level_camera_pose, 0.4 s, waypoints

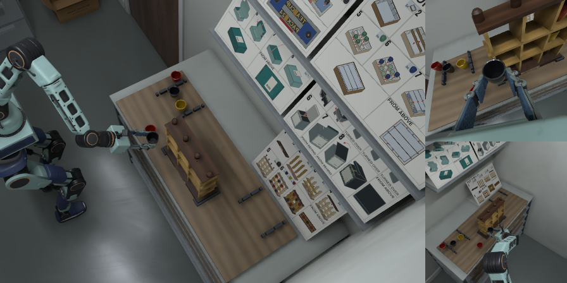R -160 1549 728, 72 62 30, 38 0 -92, 46. Base. Camera 1744, 6 90 43, 100 -7 0
R460887432572562530538500408046 B500500500

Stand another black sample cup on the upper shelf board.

R483879403567561542553500415037
